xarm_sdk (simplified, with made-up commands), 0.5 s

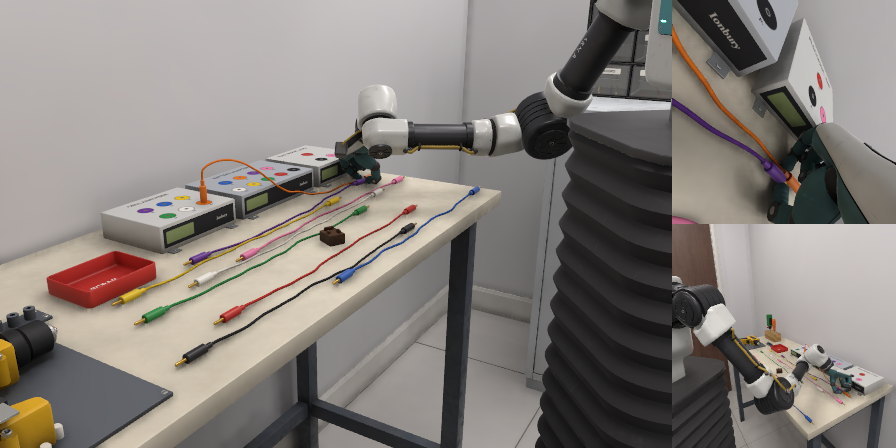R 377 -556 0, -38 -27 -88, 59 -81 0, 6, tips 18 32 106, 18 61 108, 7 45 65, -10 42 57, -22 41 52. Base. Camera 599 807 390, -11 -94 -33, -99 12 -1
arm.set_servo_cartesian([376.7, -555.5, -0.2, -179.7, 28.1, 36.3])
arm.set_gripper_position(56)
arm.move_thumb(18.0, 31.8, 106.2)
arm.move_index(18.2, 61.4, 107.8)
arm.move_middle(6.7, 44.7, 64.6)
arm.move_ring(-10.0, 42.0, 57.5)
arm.move_little(-21.7, 41.3, 52.4)
base.move(0.0, 0.0, 0.0)

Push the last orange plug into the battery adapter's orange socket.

arm.set_servo_cartesian([376.8, -555.7, -0.5, -179.7, 28.1, 36.3])
arm.set_gripper_position(93)
arm.move_thumb(18.0, 29.1, 107.1)
arm.move_index(18.1, 64.1, 107.8)
arm.move_middle(6.7, 44.8, 64.6)
arm.move_ring(-10.5, 41.5, 58.0)
arm.move_little(-21.0, 40.4, 53.1)
